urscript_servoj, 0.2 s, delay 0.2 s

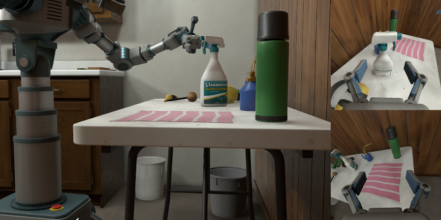R joints 35 112 -45 139 -4 -8 -61, 448 -328 1014, 83 41 -37, 31 -90 -30, 96. L joints 31 56 -10 97 -69 61 -52, 561 301 970, 49 -81 -34, -86 -51 -1, 91. Torso joints 286. Base. Camera 736 -1171 842, -22 97 -8, 98 22 0
servoj([0.6066, 1.9542, -0.7775, 2.4216, -0.0740, -0.1378, -1.0611]) # right
rq_move(0) # right
servoj([0.5350, 0.9690, -0.1659, 1.6921, -1.1991, 1.0682, -0.9062]) # left
rq_move(14) # left
set_torso([0.286])
set_base([0.000, 0.000, 0.0000])

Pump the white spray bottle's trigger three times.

servoj([0.6094, 1.9537, -0.7801, 2.4213, -0.0751, -0.1363, -1.0609]) # right
servoj([0.5540, 0.9507, -0.1988, 1.6940, -1.2320, 1.0439, -0.8734]) # left
set_base([0.000, 0.000, -0.0005])
